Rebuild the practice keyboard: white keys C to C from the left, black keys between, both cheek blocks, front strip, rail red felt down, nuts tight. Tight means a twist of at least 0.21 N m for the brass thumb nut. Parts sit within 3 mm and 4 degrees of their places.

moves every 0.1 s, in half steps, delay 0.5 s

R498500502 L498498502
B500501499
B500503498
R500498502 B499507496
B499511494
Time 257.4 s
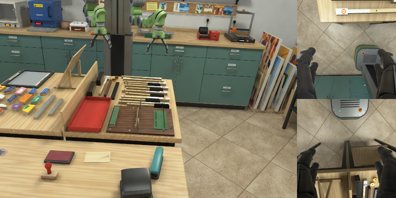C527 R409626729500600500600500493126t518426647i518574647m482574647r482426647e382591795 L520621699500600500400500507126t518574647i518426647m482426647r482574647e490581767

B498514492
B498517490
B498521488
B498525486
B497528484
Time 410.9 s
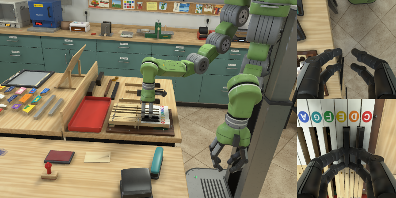C527 R503654512499600499500499400005t519490647i518511646m482510647r482490646e567597557 L564627396500600500599500488018t519517647i518483646m482483646r482517646e597588461

Rt500497500i500504500m500504500r500498500
Ri500505500m500505500
Ri500504501
R504496500m500504501
R504492500
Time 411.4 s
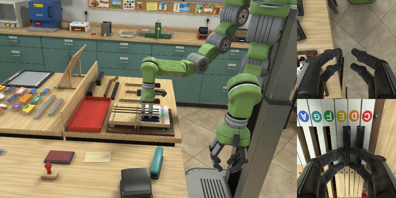C527 R503654512499600499500499400010t519488646i518514646m482513646r482487646e567597557 L564627396500600500599500488018t519517647i518483646m482483646r482517646e597588461

R504482509i500502501
R504470526i500501501
R507466557r500499500
R512476592t500504498i500495498m500494498r500505498
R516486620t500500501i500498500m500498500r500500501
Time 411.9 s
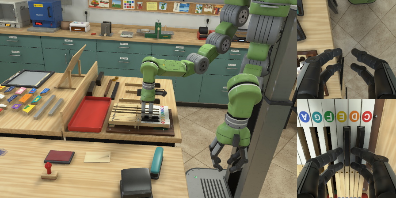C527 R503653512499600499500499400017t519485646i518517646m482516646r482485646e567597557 L564627396500600500599500488018t519517647i518483646m482483646r482517646e597588461

R518494637502502499500t500502500i500496499m500496499r500502500
R518500641t500506498i500490497m500491497r500508497
R517502644503502497500t500500499i500499500m500500501r500500501
R517500644503502497500t500497500i500501501r500497501
R517500644t500495502
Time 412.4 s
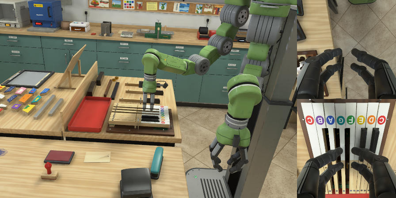C527 R504647526498600498500498400015t519487646i518517646m482516646r482487645e570601563 L564627395500600500599500488018t519517647i518483646m482483646r482517646e597588461

R519500645502502499500
R519502645
R518512641502502499500
R516528631
R513538606504502499500
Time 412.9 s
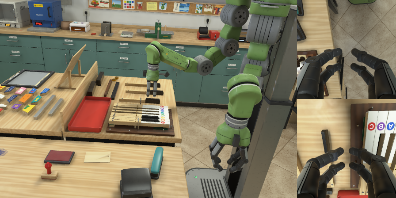C527 R509646563499600499498499400012t519486646i518514646m482514646r482487646e580607580 L564627396500600500599500488018t519517647i518483646m482483646r482517646e597588461

R511536573
R508526542
R503512518
hold
hold
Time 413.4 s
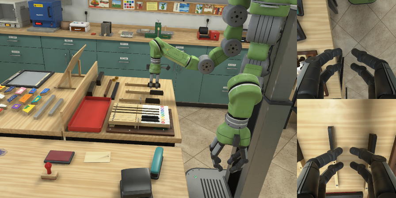C527 R513650599499600499497499400014t519485647i518515646m482515647r482485646e587609592 L564626396500600500599500488018t519517647i518483646m482483646r482517646e597588461

hold
R503508501
R503518501
R503524501
R503522501
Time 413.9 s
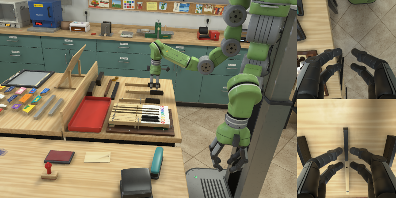C527 R514655606500600500496500400014t519485647i518515646m482515647r482485646e588611594 L564627396500600500599500488018t519517647i518483646m482483646r482517646e597588461

R503518501
R503512501500500500500t500503500i500498500m500497500r500502500
Rt500505500i500496500m500494500r500505500
Rt500505500
Rt500505500i500496500m500494500r500505500
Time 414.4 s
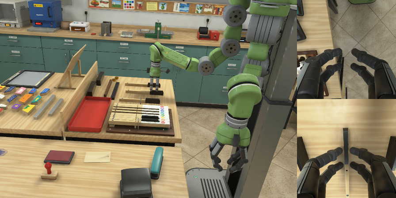C527 R514659606500600500496500400014t519485647i518515646m482515647r482485646e589612594 L564627396500600500599500488018t519517647i518483646m482483646r482517646e597588461

Rt500502499i500499499m500497498r500502499
Rt500508496i500490495m500488494r500510495
Rt500514493i500481490m500479489r500519490
Rt500517491i500476488m500475487r500524487
hold
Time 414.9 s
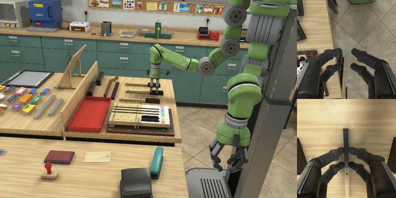C527 R514661606500600500496500400008t519488647i518512647m482512647r482488647e589613594 L564627396500600500599500488018t519517647i518483646m482483646r482517646e597588461

Rr500523488
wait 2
R499484487
R497466469
R494440440
R492422413
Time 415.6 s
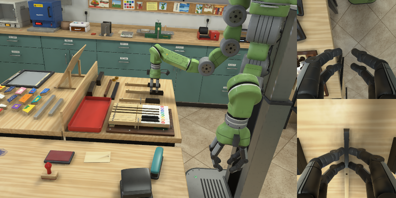C527 R514661606500600500496500400004t519491646i518511645m482510646r482490646e589613594 L564627396500600500599500488018t519517647i518483646m482483646r482517646e597588461

R487412389500498500500
R485414377
R485434373497498499500
R485456371497498499500
R485478373
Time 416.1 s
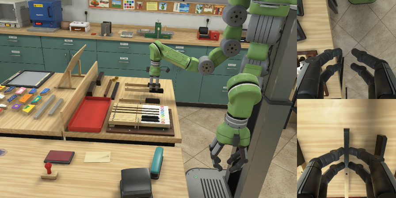C527 R513652597500600500496500400004t519491646i518511645m482510646r482490646e588611592 L564626396500600500599500488018t519517647i518483646m482483646r482517646e597588461

R486494375498498501500
R487510372
R486524375496498501500
R487542383496498501500
R489554399
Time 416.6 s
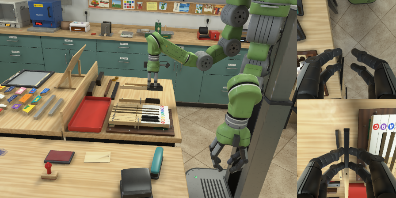C527 R509635564500600501498501400004t519491646i518511645m482510646r482490646e579601582 L564627396500600500599500488018t519517647i518483646m482483646r482517646e597588461

R494546427
R498532456
R502514482
R503504497
hold
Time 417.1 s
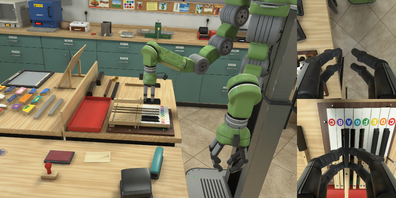C527 R504642531501600501500501400004t519491646i518511645m482510646r482490646e570601567 L564627395500600500599500488018t519517647i518483646m482483646r482517646e597588461

hold
hold
R499500503499498503500
R500502504
R501504504499498503500
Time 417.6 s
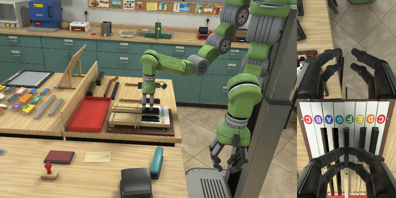C527 R504648522500600500500500400004t519491646i518511645m482510646r482490646e568601562 L564627396500600500599500488018t519517647i518483646m482483646r482517646e597588461

R503506503
R503508501
R501508502
R501508502
R501510502
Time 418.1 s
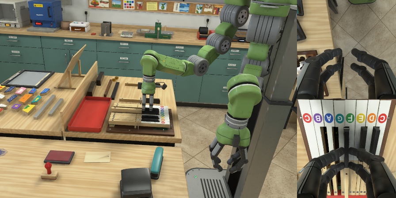C527 R503649523499600499500499400004t519491646i518511645m482510646r482490646e568602562 L564627396500600500599500488018t519517647i518483646m482483646r482517646e597588461

R501510502
R501508502
R501508502
R501508502
R503506501
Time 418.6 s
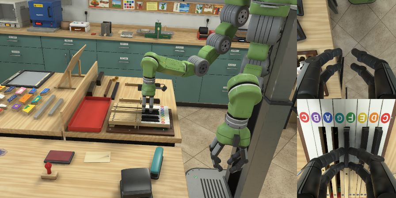C527 R503651523499600499501499400004t519491646i518511645m482510646r482490646e569603563 L564627396500600500599500488018t519517647i518483646m482483646r482517646e597588461

hold
hold
hold
Rt500508497i500488496m500488495r500512495
Rt500499500i500499500m500499500r500501500
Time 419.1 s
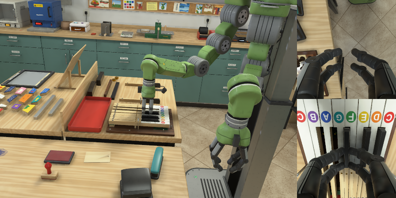C527 R503654523499600499501499400004t519491646i518511645m482510646r482490646e569603563 L564627396500600500599500488018t519517647i518483646m482483646r482517646e597588461

Ri500501500m500501500r500499500
Rt500499500i500501500m500501500r500499500
Rt500499499i500502499m500502499r500498499
Rt500498499i500502499m500502499r500498499
Rt500497500i500503500m500503500r500497500
Ri500501500m500503500r500498500
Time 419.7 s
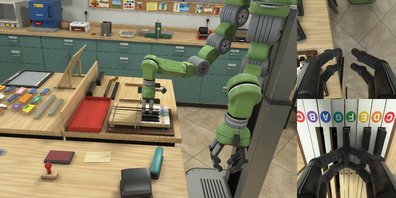C527 R503654523499600499501499400007t519489646i518512646m482511647r482488646e569603563 L564627396500600500599500488018t519517647i518483646m482483646r482517646e597588461

R501496504t500499500m500502500r500499500
R501490504i500499500
R502480506
R502470512t500499500i500500501m500501500
R504468533t500500501i500500501m500499500
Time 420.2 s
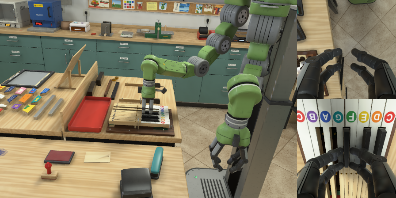C527 R503654522499600499501499400013t519486646i518515646m482513646r482486646e569603563 L564627396500600500599500488018t519517647i518483646m482483646r482517646e597588461

R507472562500502500500t500504499i500495498m500494498r500506498
R509480591t499500500i500498499m500499500r500501500
R510490614501502497500t500499500i500501500m500501501r500499501
R511498629t500497501
R510504633504502499500
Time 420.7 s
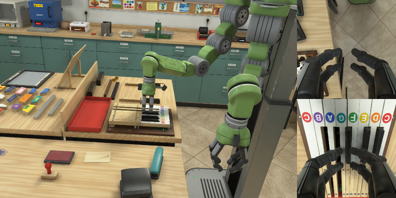C527 R503650524498600499501499400013t519486646i518515646m482515646r482485646e569603563 L564627396500600500599500488018t519517647i518483646m482483646r482517646e597588461

R510514627504502499500
R510530616
R507538591502502499500
R505534562502502499500
R503522535
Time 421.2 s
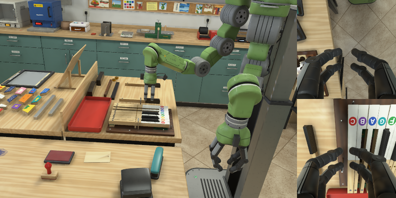C527 R505646551499600498499498400013t518485646i518514646m482514646r482486646e575608575 L564626396500600500599500488018t519517647i518483646m482483646r482517646e597588461

R503510514
hold
hold
R503508501
R503518503
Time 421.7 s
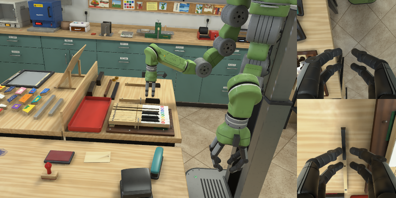C527 R507654575500600500498500400014t519485646i518514646m482514647r482485646e581612585 L564627396500600500599500488018t519517647i518483646m482483646r482517646e597588461

R501522504
R501522502
R503518501
R503512501t500502500i500499500m500497500r500502500
Rt500505500i500496500m500495500r500504500
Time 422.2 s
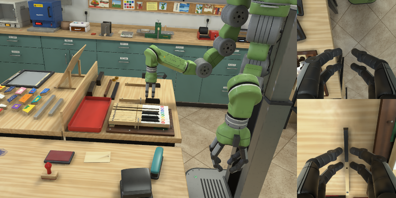C527 R507656576500600500498500400014t519485646i518514646m482514647r482485646e582613586 L564627396500600500599500488018t519517647i518483646m482483646r482517646e597588461

hold
Rt500505500m500495500r500504500
Rt500499500i500501500m500500499r500504500
Rt500504498i500495498m500493497r500505498
Rt500510495i500485493m500484492r500514493
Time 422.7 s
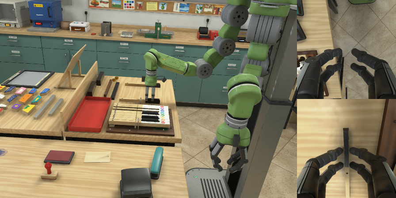C527 R507661576500600500498500400013t519486646i518514646m482513647r482486646e582614586 L564627396500600500599500488018t519517647i518483646m482483646r482517646e597588461

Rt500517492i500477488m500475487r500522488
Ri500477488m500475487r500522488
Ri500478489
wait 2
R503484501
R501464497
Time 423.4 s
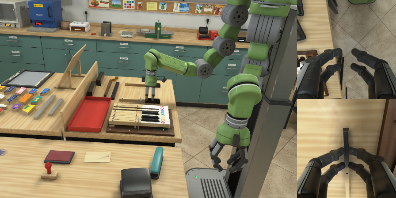C527 R507661576500600500498500400005t519490646i518510645m482510646r482490646e583614586 L564627396500600500599500488018t519517647i518483646m482483646r482517646e597588461

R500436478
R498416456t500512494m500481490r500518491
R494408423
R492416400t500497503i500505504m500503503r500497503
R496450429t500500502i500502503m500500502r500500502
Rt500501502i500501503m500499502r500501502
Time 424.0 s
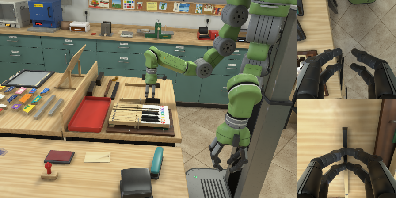C527 R507656575500600500498500400000t519494644i518505643m482504644r482494644e582613586 L564627396500600500599500488018t519517647i518483646m482483646r482517646e597588461

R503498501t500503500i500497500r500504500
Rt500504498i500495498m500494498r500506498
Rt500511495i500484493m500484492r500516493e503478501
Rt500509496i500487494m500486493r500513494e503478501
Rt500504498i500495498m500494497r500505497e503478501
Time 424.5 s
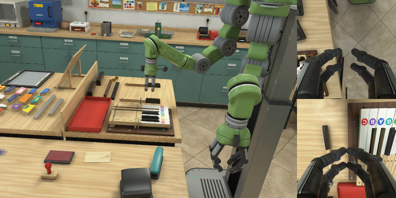C527 R506638557499600501498501400000t519493647i518508646m482506646r482492646e575604578 L564627395500600500599500488018t519517647i518483646m482483646r482517646e597588461

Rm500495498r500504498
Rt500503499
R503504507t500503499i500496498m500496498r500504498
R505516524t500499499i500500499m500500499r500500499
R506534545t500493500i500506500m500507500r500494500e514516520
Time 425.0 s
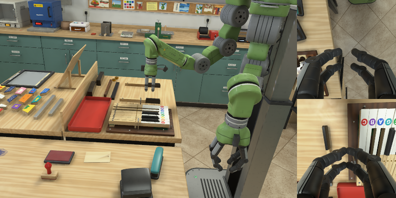C527 R506638557500600500498500400000t519495646i518506646m482505647r482494647e575604578 L564626396500600500599500488018t519517647i518483646m482483646r482517646e597588461

R509558569t500490500i500509500m500511500r500491500e529522530
R513572583500502500500
R510562571m500506500r500495500
R505538545t500499500m500502500
R503516520
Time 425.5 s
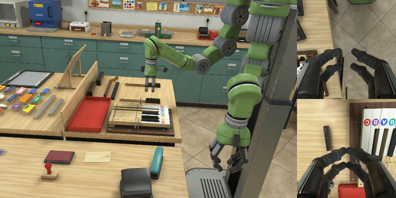C527 R506640560500600500498500400000t519493646i518507646m482506647r482492646e575605579 L564627396500600500599500488018t519517647i518483646m482483646r482517646e597588461

Ri500499500m500499500r500501500
Rt500501500
hold
R503502501
R501510502
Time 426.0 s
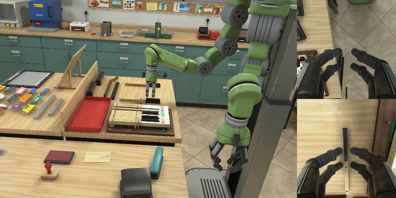C527 R508655576500600500497500400016t519484647i518516646m482516647r482484646e582611586 L564626396500600500599500488018t519517647i518483646m482483646r482517646e597588461

R501518502
R501522502
R503522501
R503516501
R503510501t500504500i500497500m500496500r500503500
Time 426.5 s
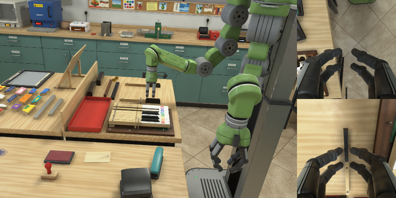C527 R508655576500600500497500400014t519485647i518515646m482515646r482485646e582611586 L564627396500600500599500488018t519517647i518483646m482483646r482517646e597588461

Rt500505500i500496500m500495500r500504500
Rt500505500i500496500m500495500r500504500
Ri500496500m500495500r500504500
Rt500500499i500501500m500500499r500505500
Rt500505498i500494498m500493497r500505498
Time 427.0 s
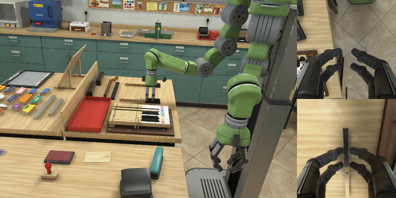C527 R508660576500600500497500400014t519485647i518515646m482515646r482485646e583612586 L564627396500600500599500488018t519517647i518483646m482483646r482517646e597588461

Rt500512494i500485493m500484492r500514493
Rt500517492i500476488m500475488r500522488
Rt500517492i500476487m500475487r500523488
hold
hold
R501484502
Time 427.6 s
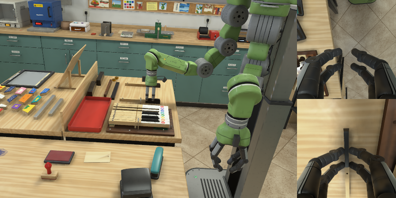C527 R508661576500600500497500400007t519490646i518512647m482512647r482489647e583612586 L564627396500600500599500488018t519517647i518483646m482483646r482517646e597588461

R501464497
R500436478
R498416456
R495406425500498500500
R493414398
R491446381
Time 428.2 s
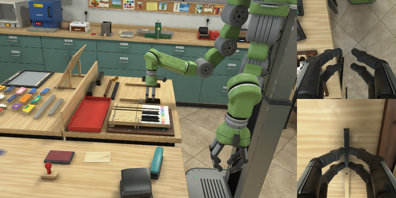C527 R508660576500600500497500400004t519491646i518511646m482510646r482490646e583612586 L564627396500600500599500488018t519517647i518483646m482483646r482517646e597588461

R491486377497498499500
R492526385
R493550398498498501500
R497550424
R500534455
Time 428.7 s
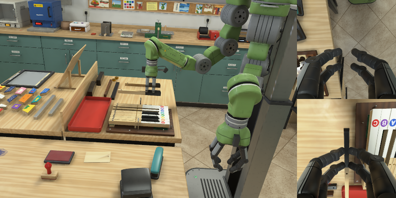C527 R506640561500600500498500400004t519491646i518511646m482510646r482490646e577604580 L564626396500600500599500488018t519517647i518483646m482483646r482517646e597588461

R501516480
hold
hold
hold
hold
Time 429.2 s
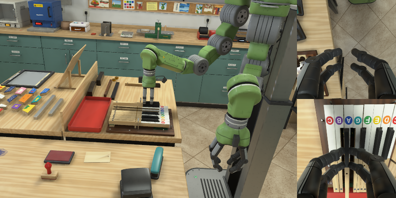C527 R504646532501600501499501400004t519491646i518511646m482510646r482490646e570603567 L563627395500600500599500488018t519517647i518483646m482483646r482517646e597588461

hold
hold
R501500502499500503500
R501504502
R501508504
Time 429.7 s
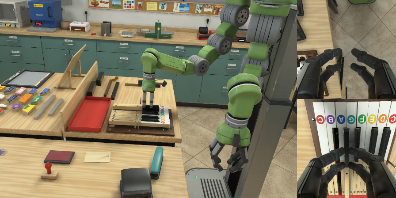C527 R504648529500600500499500400004t519491646i518511646m482510646r482490646e570603566 L564627396500600500599500488018t519517647i518483646m482483646r482517646e597588461

R501508504
R503510501
R503510501
R503510501
R501508502
R503508501
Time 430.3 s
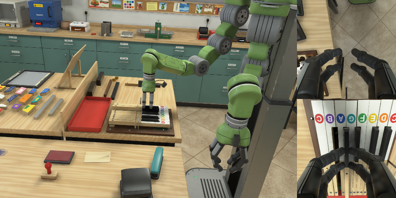C527 R503649529499600499499499400004t519491646i518511646m482510646r482490646e570604566 L564627396500600500599500488018t519517647i518483646m482483646r482517646e597588461

R503506503
R503504503
hold
hold
hold
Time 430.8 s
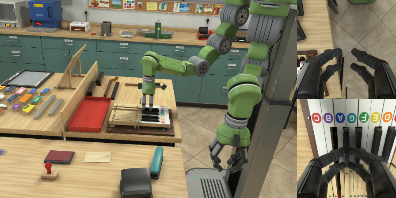C527 R503652529499600499499499400004t519491646i518511646m482510646r482490646e570604566 L564627396500600500599500488018t519517647i518483646m482483646r482517646e597588461

Rt500508497i500488495m500488495r500512495
Rt500499500i500499500m500499500r500501500
Ri500501500m500501500r500499500
Rt500499500i500501500m500501500r500499500
Rt500499499i500502499m500502499r500498499
Rt500498499i500503499m500502499r500498499
